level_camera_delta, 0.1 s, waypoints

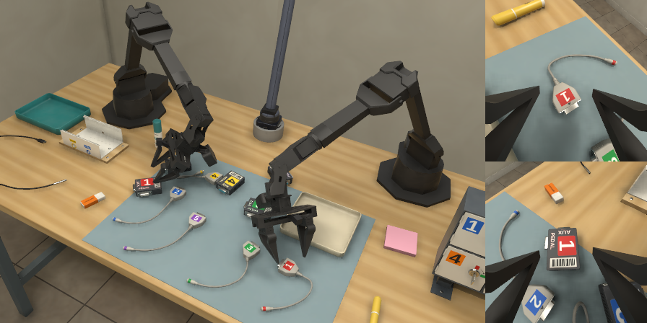R -203 773 908, -61 78 -14, -23 -1 97, 66. L 139 782 643, 16 80 -58, -93 -8 -37, 66. Camera 828, 3 62 78, 100 -4 0

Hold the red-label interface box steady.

R500499500500499499500 L505500497495523501499
